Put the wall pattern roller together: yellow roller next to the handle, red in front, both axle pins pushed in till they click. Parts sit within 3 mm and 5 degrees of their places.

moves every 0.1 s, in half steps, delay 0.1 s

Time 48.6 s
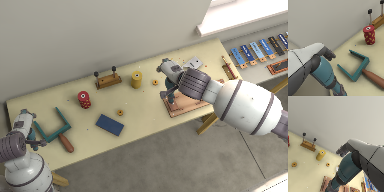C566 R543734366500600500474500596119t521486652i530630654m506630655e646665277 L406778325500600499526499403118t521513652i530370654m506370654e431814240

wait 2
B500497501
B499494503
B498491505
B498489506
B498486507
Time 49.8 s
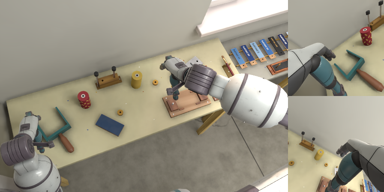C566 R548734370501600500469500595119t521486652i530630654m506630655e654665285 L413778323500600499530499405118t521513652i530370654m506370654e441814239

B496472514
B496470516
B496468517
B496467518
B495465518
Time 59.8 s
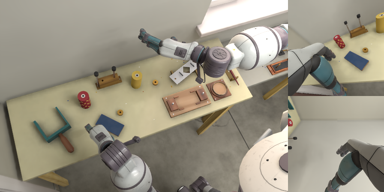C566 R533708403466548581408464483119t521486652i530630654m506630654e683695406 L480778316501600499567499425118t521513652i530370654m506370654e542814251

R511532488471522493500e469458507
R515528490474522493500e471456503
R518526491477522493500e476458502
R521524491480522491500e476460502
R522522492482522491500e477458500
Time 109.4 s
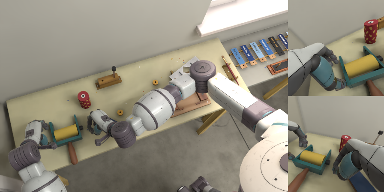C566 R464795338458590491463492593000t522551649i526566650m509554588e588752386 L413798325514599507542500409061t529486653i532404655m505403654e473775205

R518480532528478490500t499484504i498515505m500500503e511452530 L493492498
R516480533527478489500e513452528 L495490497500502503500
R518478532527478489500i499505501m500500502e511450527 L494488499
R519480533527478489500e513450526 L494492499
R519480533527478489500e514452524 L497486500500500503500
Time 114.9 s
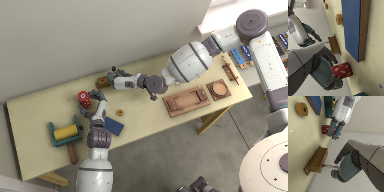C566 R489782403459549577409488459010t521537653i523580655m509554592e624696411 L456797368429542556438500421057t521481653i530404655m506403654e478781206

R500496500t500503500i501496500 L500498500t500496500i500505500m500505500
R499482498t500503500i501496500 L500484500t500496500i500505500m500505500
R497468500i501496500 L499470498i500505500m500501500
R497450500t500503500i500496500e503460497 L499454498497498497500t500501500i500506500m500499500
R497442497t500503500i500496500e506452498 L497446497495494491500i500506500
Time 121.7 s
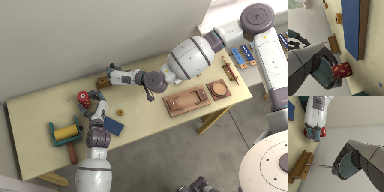C566 R487766399464556575407478471000t522544653i525568654m509556579e623687410 L456797368429542556438500422047t521476653i530408655m505407655e476779206

Lt501500500i501500500m500501500
Rt502506498 Lt501492499i500503499m500503499
Lt501485498i500507499m500506499
Lt501482497i500511498m500506499
hold
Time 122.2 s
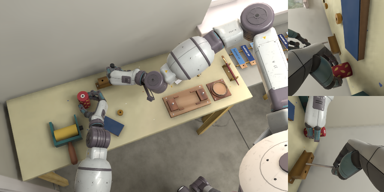C566 R487766399464556575407478471000t522545653i525568654m509556579e623687410 L456797368429542556438500422045t522475653i530411654m506408654e476779206

Lt501483497i500512497m500508498
hold
hold
R501500502503498500500 Lt501482497
R504500505506496501500
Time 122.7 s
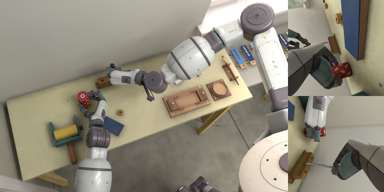C566 R487766399464556575407478471000t522545652i525568654m509556579e623687410 L456797368429542556438500422043t521475653i530413654m505409654e476779206

R505500506507494499500
R505500509508494501500
R505500509508494501500
R506502511508494501500
R506500511508494501500
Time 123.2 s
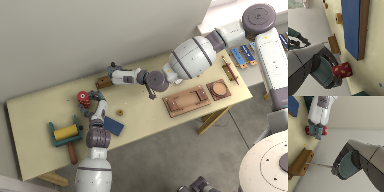C566 R488766401460551576408480466000t523545652i525568654m509556579e626688411 L456797368429542556438500422043t521475653i530413654m505409654e476779206

R506502511508494501500
R503502507508494501500
R503506503506496501500
R501506502
hold
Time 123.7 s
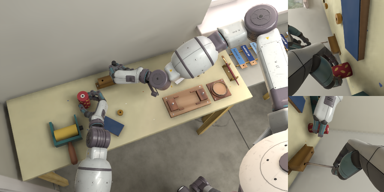C566 R489766403456545578410482460000t523545652i525568654m509556579e629689411 L456797368429542556438500422043t521475653i530413654m505409654e476779206

hold
hold
R501502502
R503504503
R501508502
R500512500t500506499i501494498e494504499
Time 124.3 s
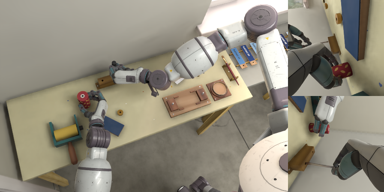C566 R489767404456545578410482460000t523545652i525568654m509556579e629690411 L456797368429542556438500422043t521475653i530413654m505409654e476779206

R500520500e492508499
R500526500
R502534499
R500534500
R500532500
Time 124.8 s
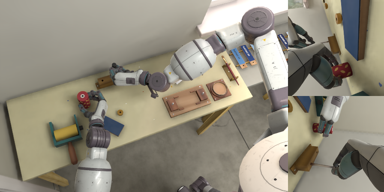C566 R489773404456545578410482460000t522545653i525568654m509556579e628694411 L456797368429542556438500422043t521475653i530413654m505409654e476779206

R500526500e492514499
Re494506499
R499504498t501507498i501492498
Rt501506498i501493498
hold
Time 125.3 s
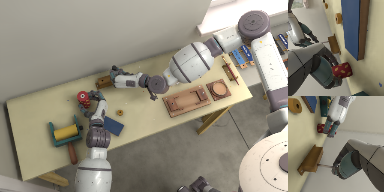C566 R489778404456545578410482460000t522545653i525568654m509556579e627698411 L456797368429542556438500422043t521475653i530413654m505409654e476779206

Rt501505498i501494498
Rt500502500i500498500
Rt500500501i500501500
Rt500499500
Ri500501500
Rt501499500i500501500
Rt501497500i500503500
Rt500494500i499507500m500499504
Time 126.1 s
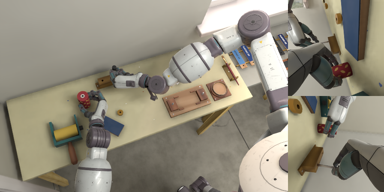C566 R489778404456545578410482460000t521544653i525569655m509556579e627698411 L456797368429542556438500422043t521475653i530413654m505409654e476779206

Rt500495500i499507500m500500507
Rt500498500i499505500
Rm500500503 Li499510498
Rm500498505
Rm500498505
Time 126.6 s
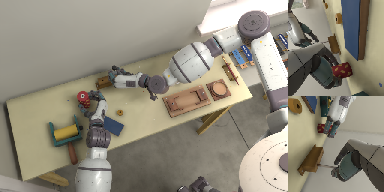C566 R489778404456545578410482460007t522539653i524577655m509555585e627698411 L456797368429542556438500422043t521475653i530413654m505409654e476779206

R500506500500500497500m500500506
R500510500498498494500m500500503
R500514500498498494500m500501502
R500514500498500494500
R500516500498500491500
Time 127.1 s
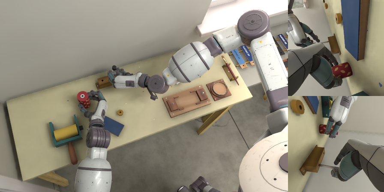C566 R489780404457547577410485459006t522539653i524577655m509554592e626697411 L456797368429542556438500422043t521475653i529412654m505409654e476779206

R498510501
R500506500499500496500
R502502499499500498500
R500498500
hold
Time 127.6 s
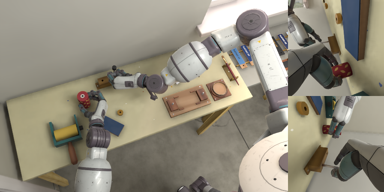C566 R489783404459550577410488459006t522539653i524577655m509554593e624696411 L456797368429542556438500422043t521475653i529412654m505409654e476779206

Rt500501500
Rt500504500i500496500
R501500502t500504500
Rt500504500i500496500
Rt499504500i500496500
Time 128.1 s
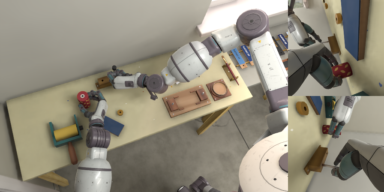C566 R489783404459550576410488459001t522542653i524574655m509554593e624696411 L456797368429542556438500422043t521475653i529412654m505409654e476779206

Rt499504500i500496500
Rt500504500i501496500
Rt500499500i500499500
Rt501506498i501494498m500500499
Rt501512496i502488496m500499496
Rt502517494i503483494
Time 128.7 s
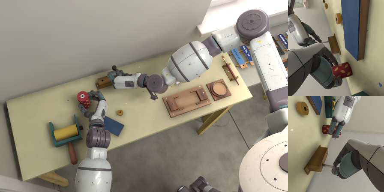C566 R489783404459550576410488459000t521545653i524570655m509554592e625696411 L456797368429542556438500422043t521475653i529412654m505409654e476779206

Ri503484494m500500496
Rt502516495i503484494m500500496
R500498500m500500496 L500498500
R498486501m500500496e500482500 L500486500t500482496m501507498
R497468500m500500496e499470498 L500470500500498500500
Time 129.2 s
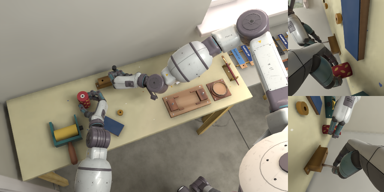C566 R489782404459550576410488459000t522547653i526569655m509554586e625696411 L456797368429542556438500422043t521475653i529412654m505409654e476779206

R496448498e503458497 L499454498499496496500
R497440497m500500497e509454498 L497446497495494491500
R497440497e505454496 L492436496493490485500
R497450497497502500500m500501498e505462496 L489434496491484479500
R495464494493508503500e497480497 L488428494489480473500
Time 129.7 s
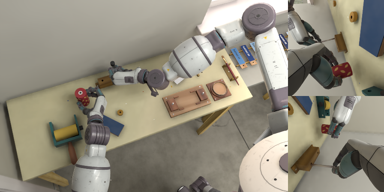C566 R488770404459550576410488459000t521548653i526569655m509554581e626686411 L455785368429548551442501419043t521475653i530412654m506409654e472776209

R493482488485512507500m500502498e494500499 L487432493487480472500
R491504479479516509500e488522502 L484444493486480473500
R488510476476522512500e480532501 L482450494487480474500
R489516473474524513500e477538500 L481462492487478472500
R490518475474524513500e480542501 L478474489487478472500
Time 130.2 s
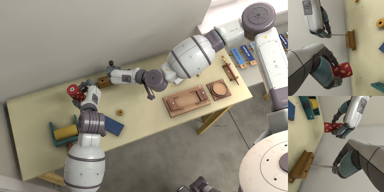C566 R487767400465558573406477473000t521548653i526569655m509556578e623687410 L451769365436570533458504409043t521475653i530412654m506409654e467770220

R490514475474524513500e479540499 L478482489489480473500
R490516475474522513500e478538498 L478490489487480472500
R490516475474522513500e479540496 L478496489487480472500
R490514475474524513500t504515495e479540496 L476494489487480474500
R490516475473524514500e478540495 L477498488487480474500
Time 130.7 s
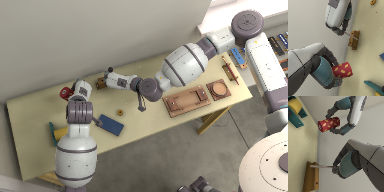C566 R484772392472572564407463501000t521548653i526569655m509556578e617697410 L446766361453587513477502403043t521475653i530412654m506409654e464766229

R490518475474522513500e479540494 L477500488487478472500
R491514476476522514500e481538492 L476496489487478472500
R493516475474524513500 L474496487487480474500
R493520475474524513500 L477498488487480474500
R490516475474524513500 L477498488487480472500
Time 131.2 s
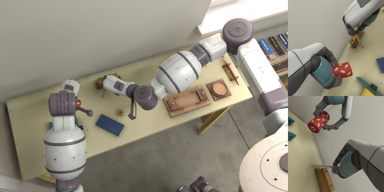C566 R482777385475583550416456531000t521548653i526569655m509556578e612708408 L441766357475597495496493400043t521475653i530412654m506409654e463762236

R491516476474522513500e482538491 L474498487487480472500
R491516476474522513500e482536491 L473498486487480474500
R491518476474524513500e484540490 L476500486487480474500
R491516476474524513500e484542487 L476502489487480474500
R492516478474524513500e487540487 L476508489489478473500
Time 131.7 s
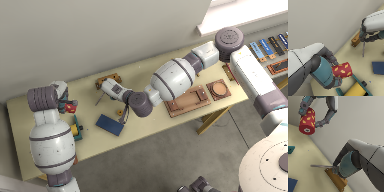C566 R479782378474590534431458559000t521548653i526569655m509556578e608719406 L435766353503598481511481402043t521475653i530412654m506409654e462758242

R493520475474522513500e487542487 L476518486489478473500
R493520475473522514500e489542486 L477532488486480473500
R491518476473524514500 L477542488487480474500
R492518478474524513500 L478552489487480474500
R494520477473522511500t505516495 L481562489488482476500
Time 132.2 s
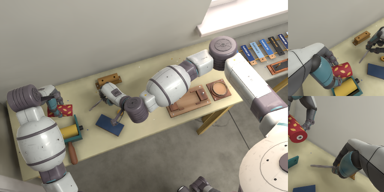C566 R477786371468593517451468581000t521548653i526569655m509556578e605730402 L430772349532591473523466409043t521475653i530412654m506409654e462757247

R493518475473522511500 L485556491491484479500
R493518475474524513500e492540483 L487546493492486483500
R496518475474524513500e492538483 L491534495494490489500
R494518477476522512500e496538483 L495522497497494493500
R495516481479518509500e496536483
